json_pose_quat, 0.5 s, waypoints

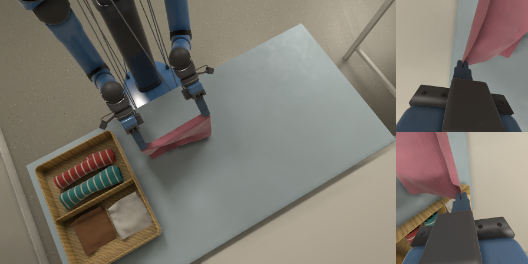R 546 -180 248, 80 0 -60, 60 0 80, 2. L 549 85 250, 80 0 -61, -61 0 -80, 2. Base. Camera 932 -107 1318, -29 12 -95, 49 87 -4
{"right": {"position": [0.546, -0.180, 0.248], "rotation": [0.318, 0.632, 0.632, 0.315], "gripper": 0.002}, "left": {"position": [0.549, 0.085, 0.250], "rotation": [0.314, -0.634, 0.633, -0.314], "gripper": 0.002}, "base": [0.000, 0.000, 0.000]}

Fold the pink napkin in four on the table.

{"right": {"position": [0.594, -0.180, 0.211], "rotation": [0.309, 0.636, 0.637, 0.307], "gripper": 0.000}, "left": {"position": [0.596, 0.084, 0.213], "rotation": [0.308, -0.637, 0.637, -0.307], "gripper": 0.001}}
